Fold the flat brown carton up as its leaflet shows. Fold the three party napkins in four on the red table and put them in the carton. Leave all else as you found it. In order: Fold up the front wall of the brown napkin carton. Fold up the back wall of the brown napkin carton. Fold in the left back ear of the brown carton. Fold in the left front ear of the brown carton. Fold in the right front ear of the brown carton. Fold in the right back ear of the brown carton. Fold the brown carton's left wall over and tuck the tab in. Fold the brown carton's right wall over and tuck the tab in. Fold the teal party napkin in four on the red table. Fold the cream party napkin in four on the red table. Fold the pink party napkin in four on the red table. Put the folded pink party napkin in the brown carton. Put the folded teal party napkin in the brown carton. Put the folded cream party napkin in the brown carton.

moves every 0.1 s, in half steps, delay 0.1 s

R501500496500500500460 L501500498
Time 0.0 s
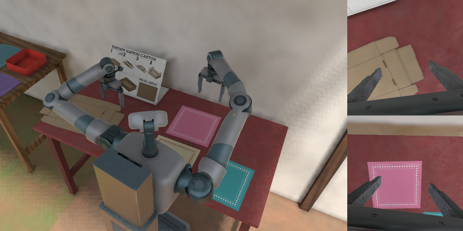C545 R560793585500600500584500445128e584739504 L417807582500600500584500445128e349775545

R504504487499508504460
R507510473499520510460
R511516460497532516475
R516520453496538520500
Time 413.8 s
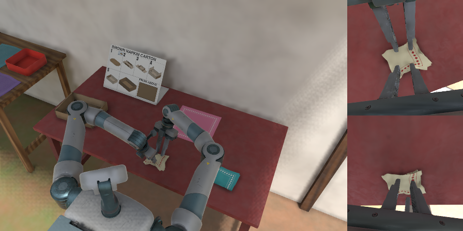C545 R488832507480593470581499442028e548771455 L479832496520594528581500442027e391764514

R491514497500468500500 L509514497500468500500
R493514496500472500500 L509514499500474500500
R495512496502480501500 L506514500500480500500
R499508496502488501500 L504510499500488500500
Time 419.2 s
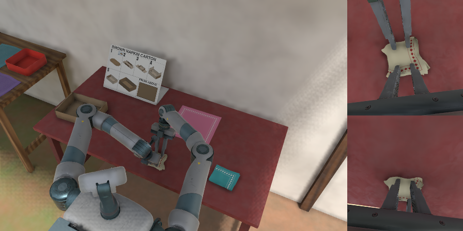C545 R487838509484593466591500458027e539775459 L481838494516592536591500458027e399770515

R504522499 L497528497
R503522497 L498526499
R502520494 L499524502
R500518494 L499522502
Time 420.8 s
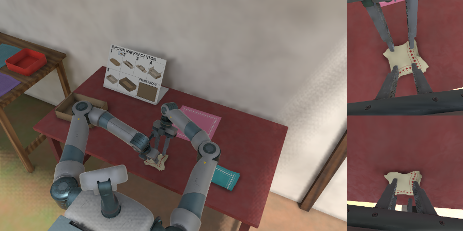C545 R489831508479593469583500445051e547771456 L480830495520593531583500445050e393765515

R509498490497530501500 L496496501500530500500
R508500490499530502500 L495500503500530500500
R507502492500530500500 L497502501501530498500
R507502492500530500500 L497504503501530498500
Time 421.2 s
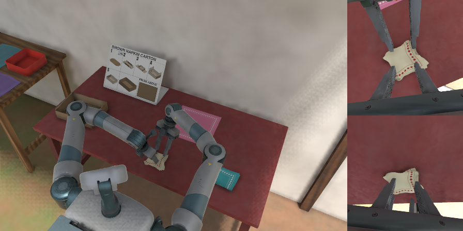C545 R490830507474592472573500432051e553771453 L479830496525593527573500432050e386765514

R505502491500530500500 L497504503503530499500e461500496
R505504491499530502500 L496504505503530499500
R505504491499528502500 L499504504502530501500
R505504491499530502500 L498504506500528500500
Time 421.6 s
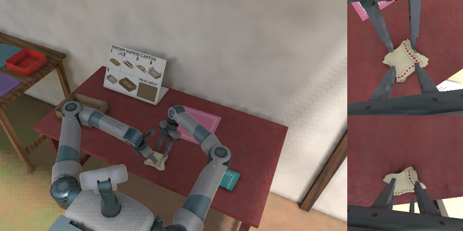C545 R491830506470592477560500420051e559771451 L479830497530592523560500420050e380765513

R503504491499530502500 L498504506500530500500
R503504491499530502500 L498504506501530498500
R501504490500530500500 L498504506501530498500
R501504490500528500500 L498504506501528498500
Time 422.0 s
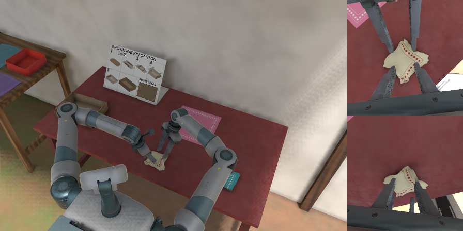C545 R491830505465592482546500411051e564772447 L479830498534592517546499411050e375767512

R499506489500524500500 L498504506500524500500
R501504492499518502500 L499506504500518500500
R500504494499512502500
hold
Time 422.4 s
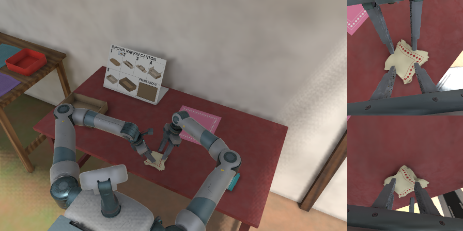C545 R491831504463592486535500406051e567772445 L478831499536592513535499406050e372768512

R499502497500502500500 L501502498
hold
hold
R499506497500502500496 L503506497
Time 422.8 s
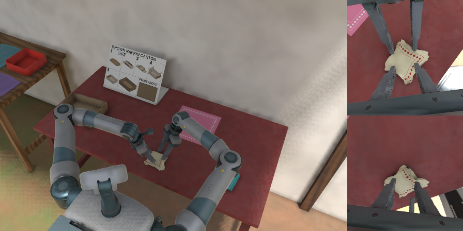C545 R491831504463592486534500406051e568772445 L478831499536592513535499406050e372768512

R497510497 L505510497
R493516496500504500500 L509516499503498499500
R493520496500506500500 L508520501
R491522495 L508524501
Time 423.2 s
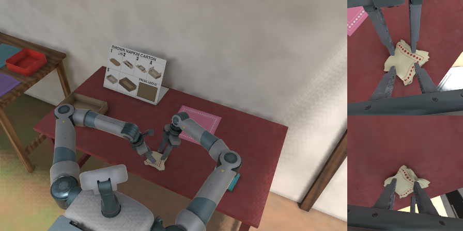C545 R490833503463592487532499405047e568773445 L479833499537592514536500407050e373769512

R493524496 L506524500
R495520496 L506522500
R497516497 L504516499
R499510497 L503510499
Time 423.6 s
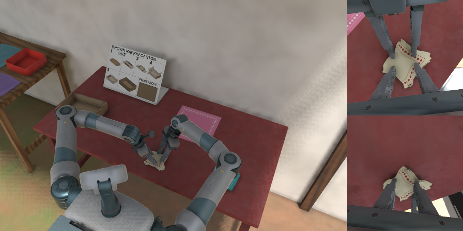C545 R489836503463592487531499405047e567775445 L480836500537592514536500407050e374771512

hold
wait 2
R501502496 L501502498
R501508496 L501510498
R503516497 L501516498500498500500
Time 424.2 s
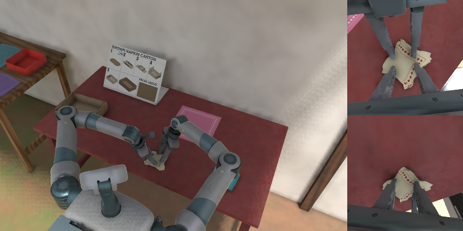C545 R489837503463592487531499405047e567775445 L480837500537592514536500407050e374772512

R501520498 L501522498
R499520497 L503520499500500500497
R497524497 L504524499
R495526496 L506526502499500502500
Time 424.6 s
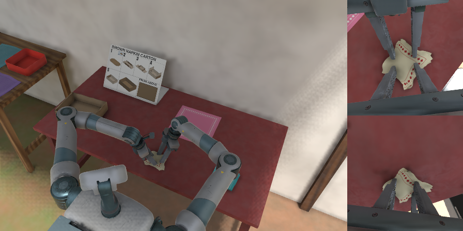C545 R489838503463592488531500405047e568776445 L480838500537592515536500407048e374773512

R495530496
L506528502
R495532496
hold
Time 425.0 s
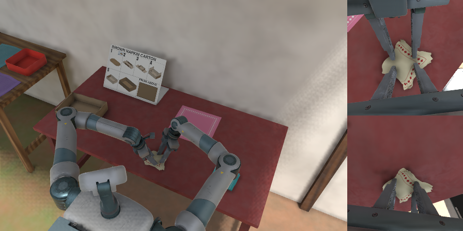C545 R489838503463592488531500405047e567776445 L481838500537592515536500407047e375773512

hold
R495532496500500500503 L502530501500500500503
R499532497 L498530499
R503532499498500499504 L495530496499500502504
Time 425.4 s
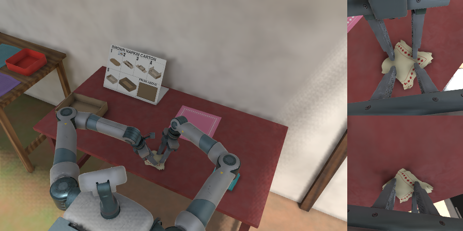C545 R489838503463592488531500405049e567776445 L481838500537592515536500407050e374773512

R504534499 L493532496
R509534499498500499504 L489534494499500504504
R511536499 L487536494
R515538501501498498504 L485536493499500504504
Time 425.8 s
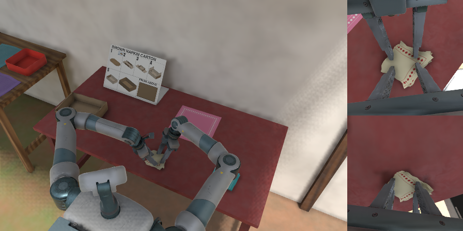C545 R489838503462592488531500405055e567777445 L481838500539591515536500407056e373774512

R516540501 L484538492
R516540501 L484540492
R516542501499500496500 L485542493
R515542501 L487544494
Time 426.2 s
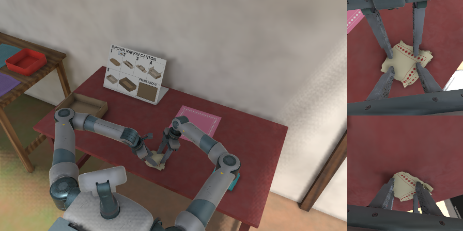C545 R489838503461591487532500405058e567777445 L480838500540590516536500407059e372774512

hold
hold
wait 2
R515542501500500494503 L487544494497500509504
R518542502 L484544492495500509500
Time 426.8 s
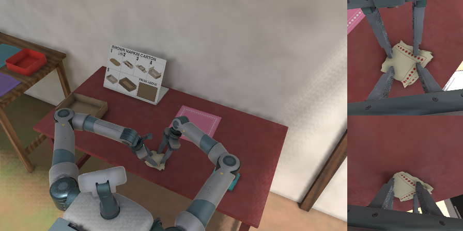C545 R489838503461591487532500405058e567778445 L480838500541590516536500407059e371775512

R520542502500500494505 L482544492495500509505
R522544503 L480544491
R522544503500500494505 L479546493494500511505
R524544504 L479546493
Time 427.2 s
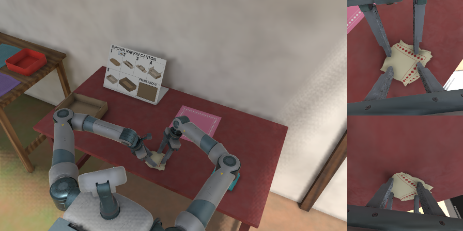C545 R490838504461591487532500405067e567778445 L479838499541590516536500407068e370775511

L481548494
R522546503 L481548494
hold
hold
